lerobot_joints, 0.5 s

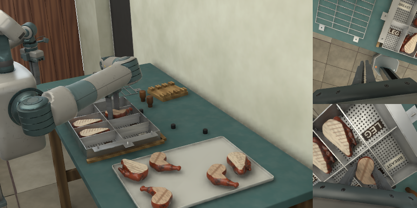R joints 94 -14 -104 70 -81 77 -44, 556 220 47, 0 0 -100, 80 59 0, 59. L joints 132 102 -103 135 -76 115 56, 292 512 198, 0 0 -100, 32 -95 0, 7. Torso joints 769. Base. Camera -249 -1512 929, 47 78 -40, 84 -54 -5
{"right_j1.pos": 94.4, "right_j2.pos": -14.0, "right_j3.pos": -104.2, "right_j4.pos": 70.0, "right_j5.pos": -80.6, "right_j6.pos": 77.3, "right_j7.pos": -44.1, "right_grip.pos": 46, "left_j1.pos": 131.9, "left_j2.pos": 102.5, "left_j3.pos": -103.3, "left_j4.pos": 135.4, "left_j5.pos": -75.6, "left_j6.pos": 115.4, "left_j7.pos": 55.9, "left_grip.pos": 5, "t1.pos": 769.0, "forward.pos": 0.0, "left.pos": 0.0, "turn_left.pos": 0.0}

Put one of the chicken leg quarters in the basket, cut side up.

{"right_j1.pos": 92.7, "right_j2.pos": -14.3, "right_j3.pos": -105.4, "right_j4.pos": 69.5, "right_j5.pos": -81.9, "right_j6.pos": 76.0, "right_j7.pos": -44.0, "right_grip.pos": 40, "left_j1.pos": 131.9, "left_j2.pos": 102.5, "left_j3.pos": -103.3, "left_j4.pos": 135.4, "left_j5.pos": -75.6, "left_j6.pos": 115.4, "left_j7.pos": 55.9, "left_grip.pos": 7, "t1.pos": 769.1, "forward.pos": 0.1, "left.pos": 0.2, "turn_left.pos": 0.0}
